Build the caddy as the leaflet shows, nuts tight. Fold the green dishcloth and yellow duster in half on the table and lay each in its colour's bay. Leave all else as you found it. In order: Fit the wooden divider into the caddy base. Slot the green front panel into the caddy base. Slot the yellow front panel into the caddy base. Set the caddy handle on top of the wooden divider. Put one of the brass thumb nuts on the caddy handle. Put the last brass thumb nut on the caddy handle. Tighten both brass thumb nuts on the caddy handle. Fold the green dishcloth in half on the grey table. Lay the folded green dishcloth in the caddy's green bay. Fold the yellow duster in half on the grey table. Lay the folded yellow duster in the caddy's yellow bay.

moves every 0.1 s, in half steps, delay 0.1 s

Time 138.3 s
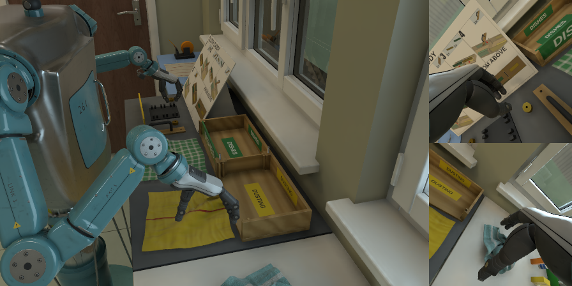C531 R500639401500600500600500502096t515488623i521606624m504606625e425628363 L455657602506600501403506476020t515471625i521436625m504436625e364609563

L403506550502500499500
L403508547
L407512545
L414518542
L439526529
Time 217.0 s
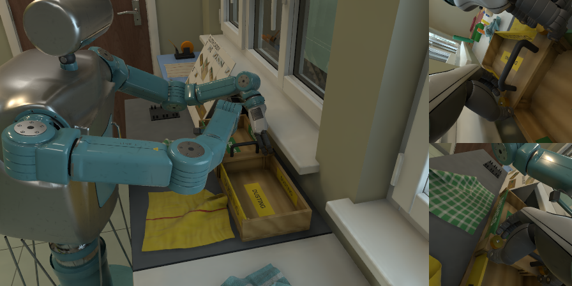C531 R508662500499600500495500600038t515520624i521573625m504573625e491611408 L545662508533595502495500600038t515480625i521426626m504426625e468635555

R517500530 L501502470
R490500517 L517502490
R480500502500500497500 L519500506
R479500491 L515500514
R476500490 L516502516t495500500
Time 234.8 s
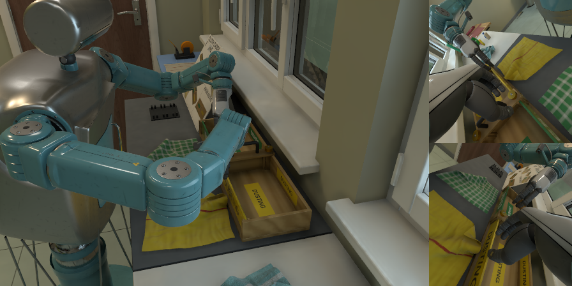C531 R511652462500600500495500600035t515522624i521572625m504572625e488599372 L508647509500600501495499600034t515478624i521428625m504429625e459631569

B493507504
B485516510
B476524516
B468532521
B461538524
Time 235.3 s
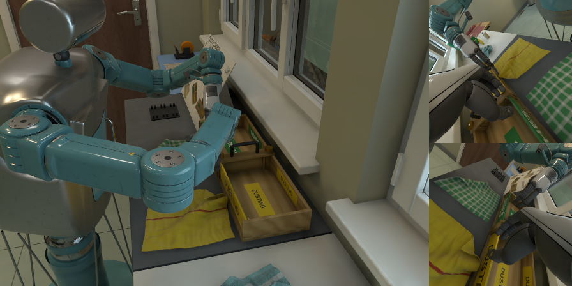C531 R503652474500600500491500600035t515522624i521572625m504572625e484599381 L498647521500600501491499600034t515478624i521428625m504429625e450631577

R498500501 B457541526
B456543528
B456543528
B457542527
B461538525
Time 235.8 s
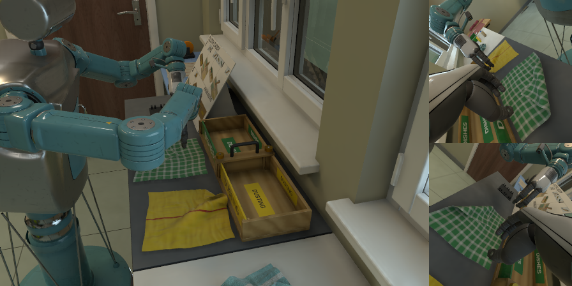C531 R476652508500600500481500598035t515522624i521572625m504572625e468599412 L466647554500600500481500598034t515478624i521428625m504429625e413631604

B467532522
B474525517
B482518511
B492509505
hold
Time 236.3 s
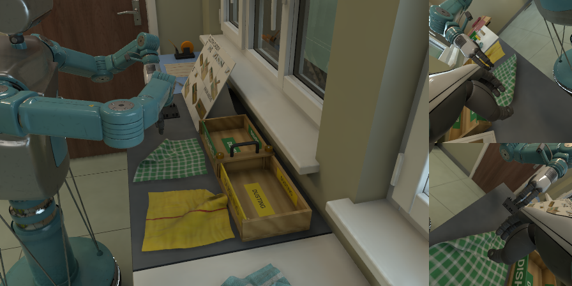C531 R456651528501600500475500597035t515522624i521572625m504572625e453599435 L444647573500600500475500597034t515478624i521428625m504429625e384632621

hold
hold
hold
hold
hold
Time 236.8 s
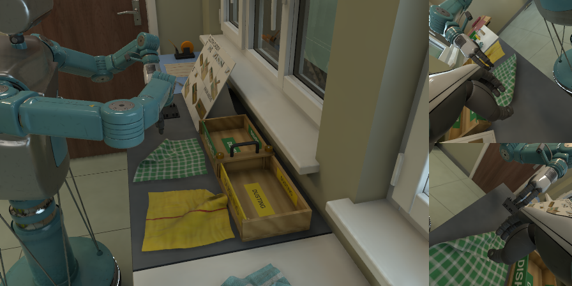C531 R457652527500600500475500597035t515522624i521572625m504572625e453599435 L445647573500600501475499597034t515478624i521428625m504429625e384631621

R515502494 L515504497
R532504487 L534508493
R554508479500502500500 L557514486500502500500
R570510474 L573516482
R582512471500502500500 L584518479500502500500
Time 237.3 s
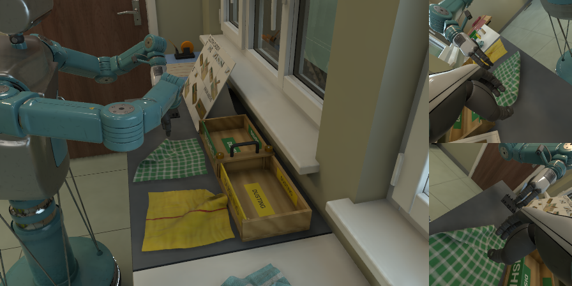C531 R467653524500600500475500597035t515522624i521572625m504572625e453601434 L455649570500600500476500597034t515478624i521428625m504429625e393631616

R586510468500502500500 L588520479
R587512467500504500500 L591522479499502498500
R587512467e504504522 L591522479500502497500
R582512471 L586520480500502497500
R575508474499502498500 L578518481500502497500
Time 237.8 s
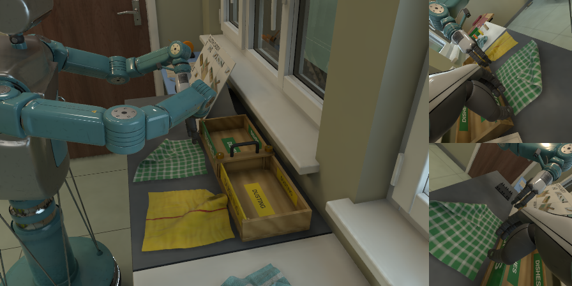C531 R488656516500600500477499597035t515522624i521572625m504572625e453604437 L476655565499600500477500597034t515478624i521428625m504429625e407627604

R556508479 L560514487500502497500
R538506485500502500500 L540510491
R520504490 L521504495
R508500497
hold
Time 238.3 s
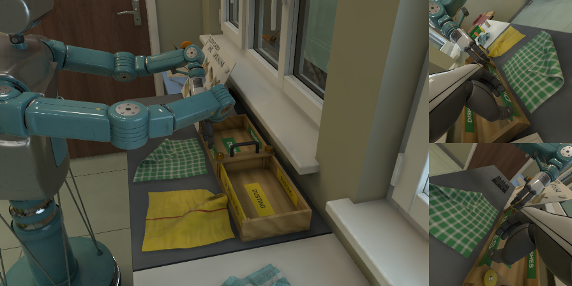C531 R499657512499600501478499598035t515522624i521572625m504572625e453605444 L488657562500600500479500598034t515478624i521428625m504429625e417620593

hold
hold
R490514497 L495512496
R481528494499500498500 L487528492500498500500
R473544493 L479546488500496500500
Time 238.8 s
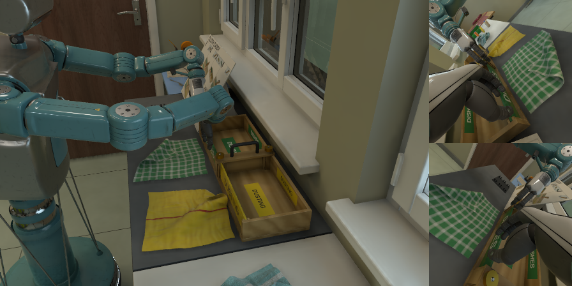C531 R498659511500600500478500598035t515522624i521572625m504572625e453605443 L487659562500600500478500598034t515478624i521428625m504429625e417621593

R471554494500498500500 L479554488500494500500
R479560495e495522489 L484558492
R490558497e497522502 L492558496
R499556498 L497558500
R498554501 L499554498
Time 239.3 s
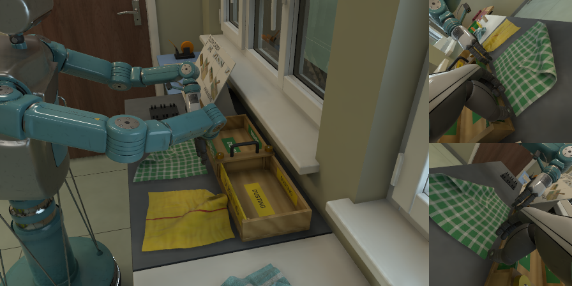C531 R493673510500600500478500597035t515522624i521572625m504572625e452611439 L483673560500600500476500597034t515478624i521428625m504429625e411630594

R500540500 L500542500
R500528500 L500528500
R500520500 L500520500
R500518500 L500518500
R500512500 L500512500
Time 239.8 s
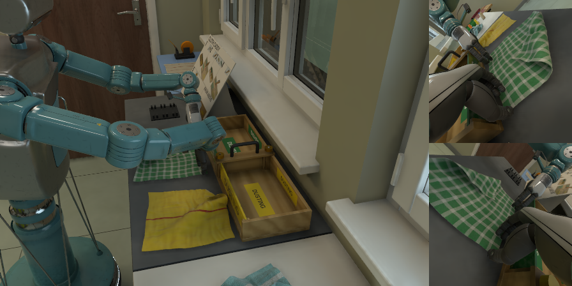C531 R493682510500600500478500597035t515522624i521572625m504572625e451617441 L483682560500600500476500597034t515478624i521428625m504429625e411633592

hold
Li500499501m500499501
Rm500501501
hold
Rt499500501i501501501m501502501
Ri501502501 Lm500498501
R500508500t500502500i500499500m500500501 L500508500t500498500i500501500m501500500
R500508503t500509498i500494499m500496499 L500508497t501492499i500505499m500502499
R499508506t500515497i499490498m500494499 L502508496t501486497i499509498m500504499
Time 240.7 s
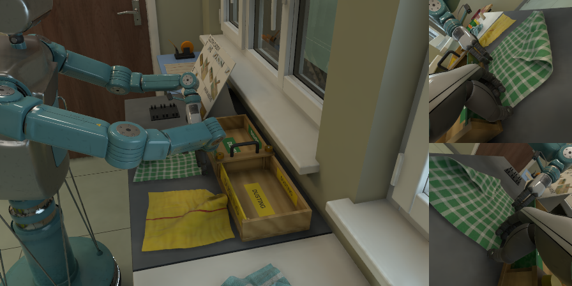C531 R493683510500600501478500598034t516522625i521570625m504571625e450618442 L483683560501600500476501597032t515477624i521430625m504430625e411633592

R499508506t501516496i500490497m500494498 L502506496t501485497i499510498m500505499
Rt501511497i500491498m500496499 L500506497m500504499
R500506500497500500500t501507498i500493498m500496499 L502506499t500494499i500508499m500504500
R500504503 L502504499t500496499i500506499m500504500
R500504503i500497500m500496500 L502504499t500496499i500506499
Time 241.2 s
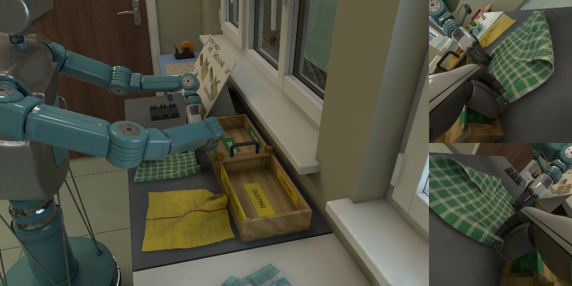C531 R492683512500600500477500597007t517540620i521559623m504564623e450618443 L484683558500600500476501597009t516461621i521439624m504436624e411633591

R500504503t500502500 L500504497t500496499i500506499m500504500
R500504503t500503500i500497500m500497500 L500504497i500505499
R500504503m500497500 L500504497t500497500i500504499m500503500
R499504506t500504499i500497499m500497500 L500504497t500496499i500504499m500503499
R499504506m500497500 L502504496m500503500
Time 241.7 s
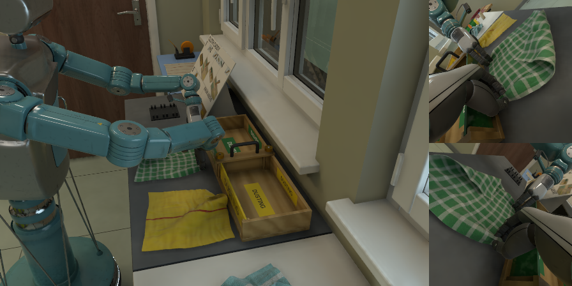C531 R492683513500600500477500597002t517541621i521556623m504560623e450618444 L484683557501600500476500597001t516458621i521444623m504440624e411633590

R499504506i500497499m500497500 L502504496t500495499i500504499m500503500
R499504506t500505498 L503504493i500504499
R499504506i499496499 L503504493i500505499m500502500
R499504506 L501504494t500494498m500502500
Rt500506498 Lt500493498i499506499
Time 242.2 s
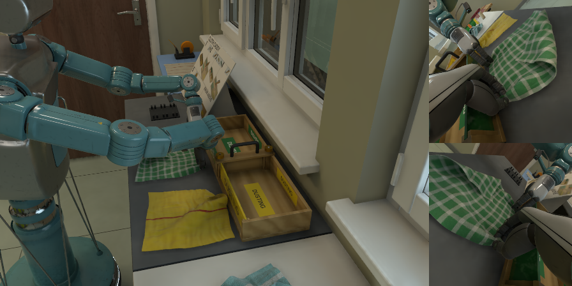C531 R492683514500600500477500597000t516541621i521555623m504556623e450618445 L484683556500600500476500597000t516459622i521445624m504444623e412633589

Rm500499500 Li499506498
Ri500496499 Lt501492498m500501500
Lt501491497i500506498m500502500
hold
Rt501507498
R500502500i500496499 L499504498i499507497
R498494501m500499500 L499496498t501491497
R497482500i500495499 L496484498
R490462497 L488462497
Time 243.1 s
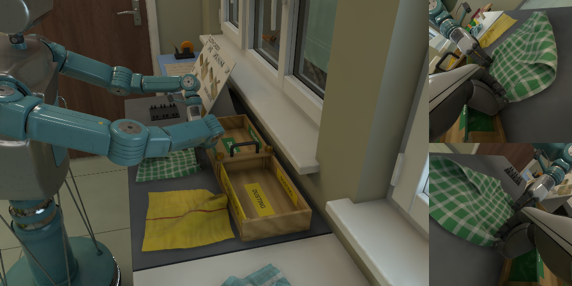C531 R492683515500600500477501597000t515542621i521555624m504556623e451618445 L484682555500600500476500597000t516459622i520445624m504446624e412633589

R482442496t502507498m500498500e506466464 L479442495t501491497m500502499
R475426493i499494498e507456458 L471426494498502501500i500508497
R474416494e505454459 L468418493
R479412495t502508498i499493498e504454468 L472412495
R488410497m500498499e505454479 L482410498
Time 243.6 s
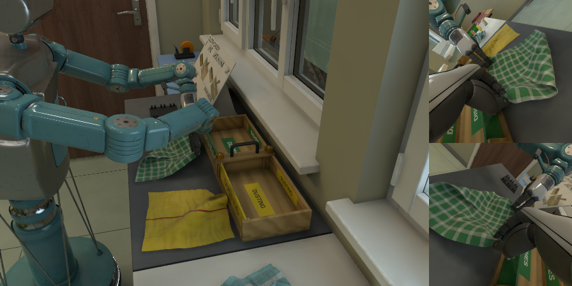C531 R487667514501600499478501597000t515542622i521555624m504555624e452609436 L479667554500600500476500597000t516458622i521444624m504446624e409632595

R499414498m500497499e504458492 L497414500500502500500
R510420500t502509497i500492497e505462504 L508420501
R521424502e504464517 L518424504
R528426505m500497499e506464525 L526426509
R529426506e505462531 L530426508
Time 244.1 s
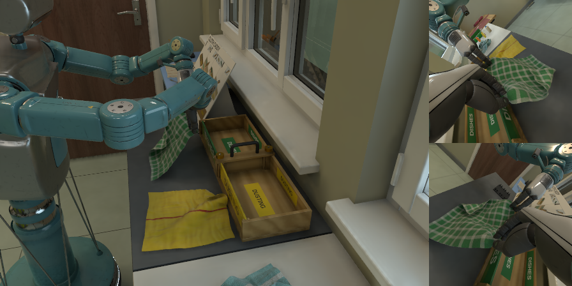C531 R488645513500600499478501597000t515542622i521555625m504555624e453598434 L478645554500600500477500597000t516458622i521444624m504446624e413623597

R526428506i499491497 L527428507
R521432505m500497499 L520432503
R514442502 L512442503
R508448501t502510497m500496499 L507446503
R503450500 L504448502
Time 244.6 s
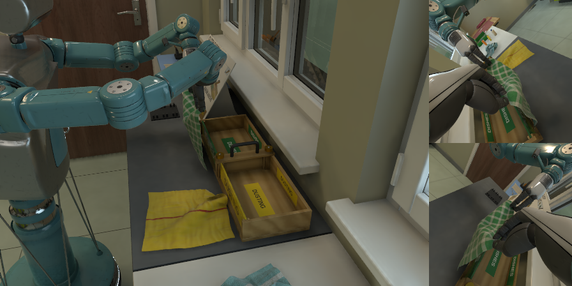C531 R494627514500600500478500597000t515542623i521555625m504554624e454589442 L484627556500600500477500597000t516458622i521444624m504446624e420609593

R500454500t502511496 L500452500
R500458500i499490496 L500460500
R500476500m501496498 L500476500
hold
hold
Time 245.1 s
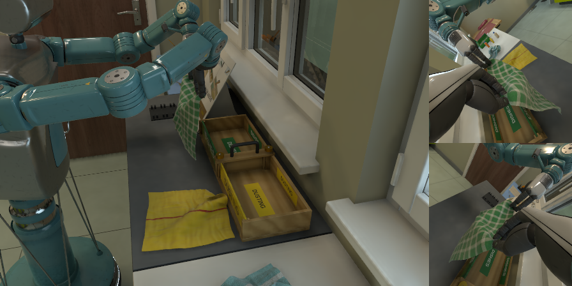C531 R494615515500600500477500597000t515542623i520555625m504554625e453584444 L484615556500600500477500597000t516458622i521444624m504446624e422601592

hold
R500500500
hold
hold
hold
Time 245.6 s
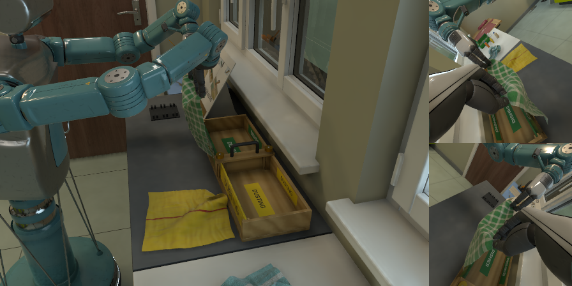C531 R494616515500600500478501597000t515542623i520555625m504554625e453584444 L484615556500600500477500597000t516458622i521444624m504446624e422601592

hold
hold
hold
hold
hold
